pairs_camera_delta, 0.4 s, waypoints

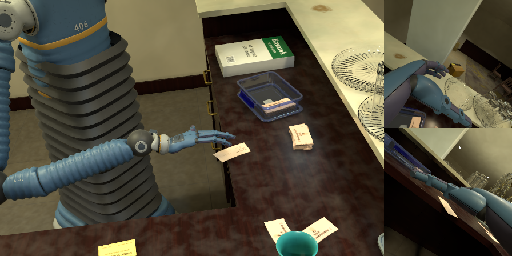R 53 93 1664, 69 53 50, 72 -59 -37, 90, tips 125 39 82, 25 133 133, 5 155 132, -13 134 132. L 258 -471 1548, 61 64 -47, -77 32 -56, 116, tips 15 27 139, 23 -111 142, 6 -111 142, -11 -111 137. Camera 1755, -11 -83 -55

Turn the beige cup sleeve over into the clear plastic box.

R: position x=-3 y=+8 z=-25 rotation rx=+1.9 ry=+0.9 rz=-14.3 grip=-16 thumb thumb_x=-111 thumb_y=-29 thumb_z=+62 index index_x=-2 index_y=-38 index_z=+9 middle middle_x=+1 middle_y=-57 middle_z=+10 ring ring_x=+3 ring_y=-36 ring_z=+5 | L: position x=+0 y=+0 z=+0
